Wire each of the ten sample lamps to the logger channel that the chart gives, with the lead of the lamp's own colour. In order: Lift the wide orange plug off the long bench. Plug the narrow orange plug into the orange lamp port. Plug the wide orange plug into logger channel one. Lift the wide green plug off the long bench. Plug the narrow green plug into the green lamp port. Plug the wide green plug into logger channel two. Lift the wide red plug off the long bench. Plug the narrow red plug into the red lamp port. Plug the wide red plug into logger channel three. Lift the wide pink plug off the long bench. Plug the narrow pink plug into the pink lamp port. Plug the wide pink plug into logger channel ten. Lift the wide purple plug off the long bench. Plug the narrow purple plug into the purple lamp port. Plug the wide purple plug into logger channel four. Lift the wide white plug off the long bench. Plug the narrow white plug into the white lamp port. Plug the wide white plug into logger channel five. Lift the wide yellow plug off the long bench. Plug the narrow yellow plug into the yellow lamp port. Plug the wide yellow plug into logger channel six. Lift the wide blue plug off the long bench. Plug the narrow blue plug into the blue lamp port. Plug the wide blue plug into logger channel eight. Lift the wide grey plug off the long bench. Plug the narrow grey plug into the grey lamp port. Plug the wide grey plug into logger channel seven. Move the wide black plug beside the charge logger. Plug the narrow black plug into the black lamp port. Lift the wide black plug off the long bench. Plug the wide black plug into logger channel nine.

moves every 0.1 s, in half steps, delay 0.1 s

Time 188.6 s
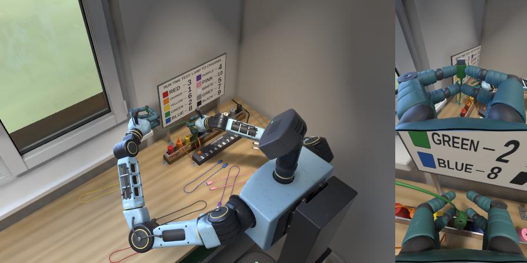C544 R490790558440555558565490576018t518483631i519517631m481517631r481483631e596776509 L450717501529500596596500471010t519513608i519487608m481493609r481507609e454757386

hold
hold
hold
Rt500489500i500511500m500511500r500489500
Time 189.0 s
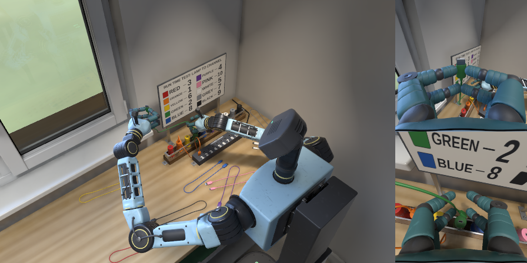C544 R490790558440555558565490576018t518483631i519517631m481517631r481483631e596776509 L450717501529500596596500471010t519513608i519487608m481493609r481507609e454757386

Rt500484500i500516500m500516500r500484500
hold
hold
hold
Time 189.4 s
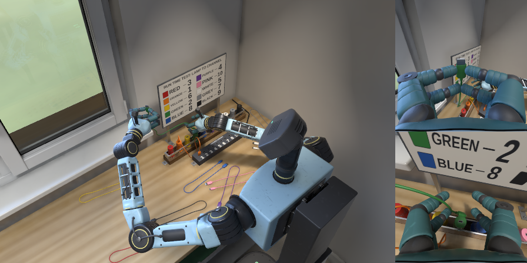C544 R490790558440555558565490576043t518469631i519529632m481529631r481471631e596776509 L450717501529500596596500471010t519513608i519487608m481493609r481507609e454757386

hold
hold
hold
hold
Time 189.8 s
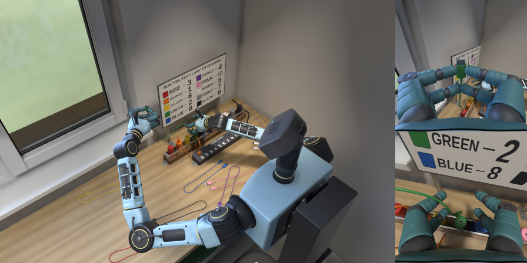C544 R490790558440555558565490576050t518467631i519533631m481533631r481467631e596776509 L450717501529500596596500471010t519513608i519487608m481493609r481507609e454757386

hold
hold
L503498501
L505496502
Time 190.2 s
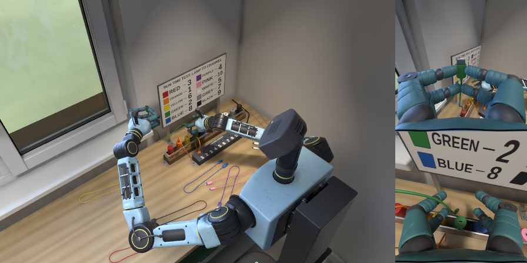C544 R490790558440555558565490576050t518467631i519533631m481533631r481467631e596776509 L450717501529500596596500471010t519513608i519487608m481493609r481507609e454757386

L507492506
L510488506
L513482509
L517478512
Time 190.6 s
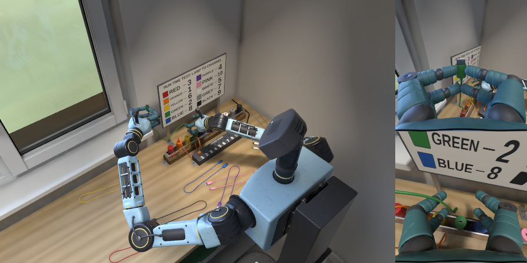C544 R490790558440555558565490576050t518467631i519533631m481533631r481467631e596776509 L450716502529500596596500471010t519513608i519487608m481493609r481507609e454757387

L519472517
L523468520
L527464525
L529458528
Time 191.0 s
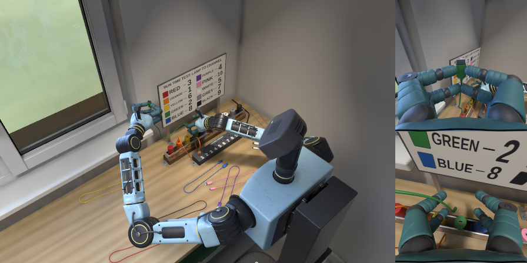C544 R490790558440555558565490576050t518467631i519533631m481533631r481467631e596776509 L453713504529500596596500471010t519513608i519487608m481493609r481507609e453755389

L532454531
L536448534
L539444537
L541440540
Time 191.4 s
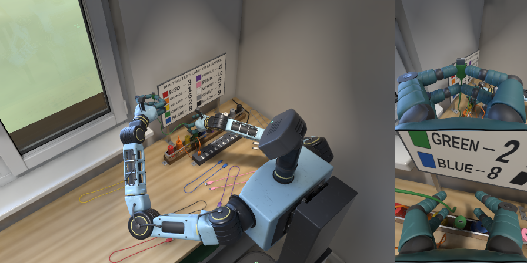C544 R490790558440555558565490576050t518467631i519533631m481533631r481467631e596776509 L457706509529500596596500471010t519513608i519487608m481493609r481507609e453751395

L542438542
L543436544
L545436543
L545436543
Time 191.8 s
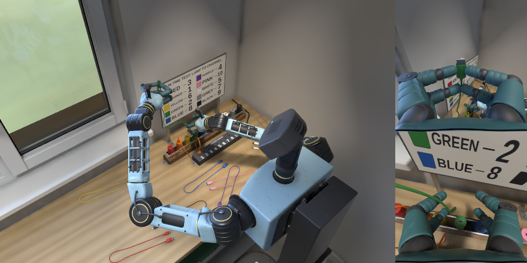C544 R490790558440555558565490576050t518467631i519533631m481533631r481467631e596776509 L463697516529500596596500471010t519513608i519487608m481494609r481507609e454745404

L545436543
R503500496 L545436543
R505500496 L545436543
R507502492 L545436543
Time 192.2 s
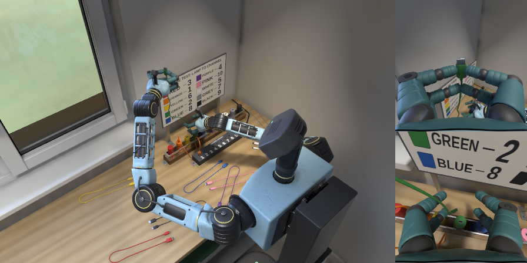C544 R490790558440555558565490576050t518467631i519533631m481533631r481467631e596776509 L470687523529500596596500471010t519513608i519487608m481494609r481507609e457737412

R513502485 L544436541
R518504478 L544436541e536438547
R521506475 L541438540
R523506474 L539442537
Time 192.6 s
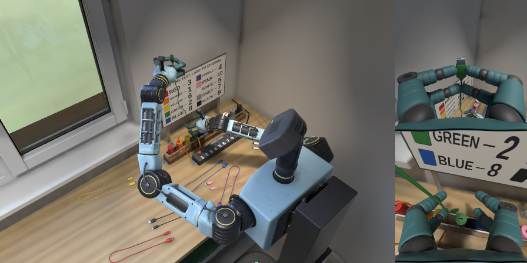C544 R492790556440555558565490576050t518467631i519533631m481533631r481467631e598777508 L477677530529500596596500471010t519513608i519487608m481494609r481507609e462728420

R522508472 L536446534
R522506472 L532452531
R518506476 L528456527
R515504484 L525462524
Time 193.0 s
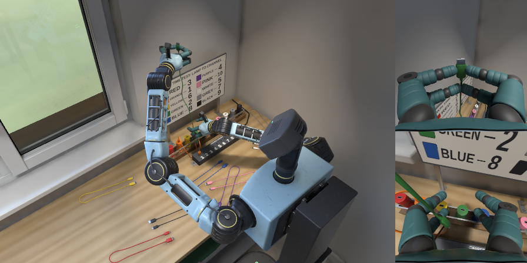C544 R495792552440555558565490576050t518467631i519533631m481533631r481467631e601779507 L482668536529500596596500471010t519513608i519487608m481494609r481507609e468720426

R508502489 L523466520
L519472517
L517476512
L513482509
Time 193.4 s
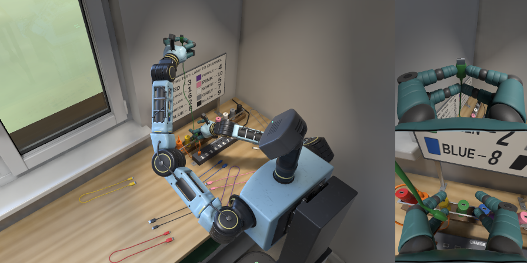C544 R497792550440555558565490576050t518467631i519533631m481533631r481467631e603780507 L486663540529500596596500471010t519513608i519487608m481494609r481507609e474714430

L509484505
hold
L504494500500498500500
hold
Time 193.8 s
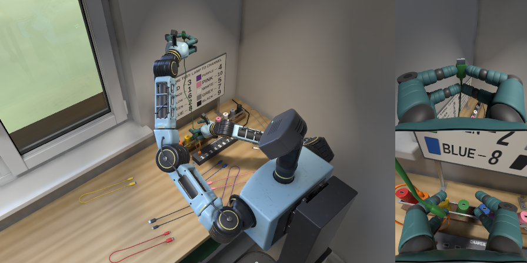C544 R497792550440555558565490576050t518467631i519533631m481533631r481467631e603780507 L488661542529500596596500471010t519513608i519487608m481494609r481507609e477711432

hold
hold
hold
hold
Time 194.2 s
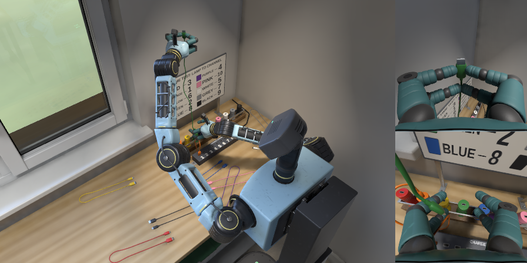C544 R497792550440555558565490576050t518467631i519533631m481533631r481467631e603780507 L488660542528500596596500472010t519513608i519487608m481494609r481507609e478711432

L499498494
hold
hold
hold
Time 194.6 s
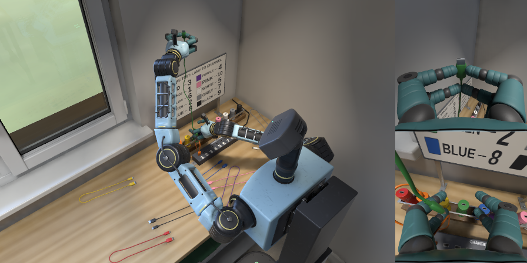C544 R497792550440555558565490576050t518467631i519533631m481533631r481467631e603780507 L488660542528500596596500472010t519513608i519487608m481494609r481507609e478711432

L502500495
hold
hold
hold
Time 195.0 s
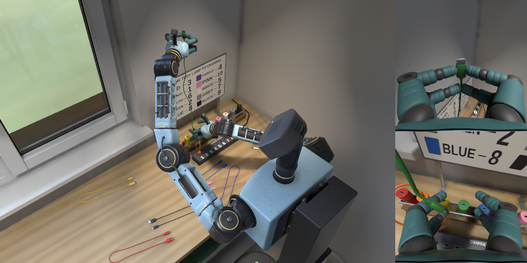C544 R497792550440555558565490576050t518467631i519533631m481533631r481467631e603780507 L488660542528500596596500472010t519513608i519487608m481494609r481507609e477711432

hold
R506496493497498499500t500511500i500489500m500489500r500511500
R513494490497496499500t500512500i500488500m500488500r500512500
R525490484497494499500t500512500i500487500m500488500r500512500
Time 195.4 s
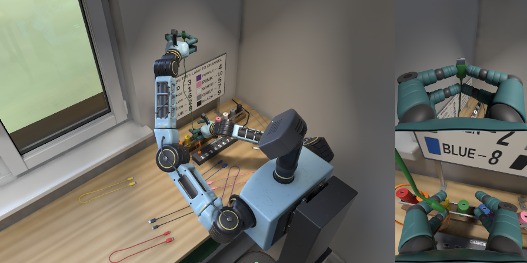C544 R497792550440555558565490576047t518468631i519532631m481532631r481468631e603780507 L488660542528500596596500472010t519513608i519487608m481494609r481507609e477711432

R538486478496490500500t500503499i500495499m500496499r500504499e543492511
R547482473496488500500t500507498i500490497m500490497r500510497e553488513
R553482471493488499500t500503499i500496499m500496499r500504499
R554482470493486499500t500507499i500491498m500491498r500509498
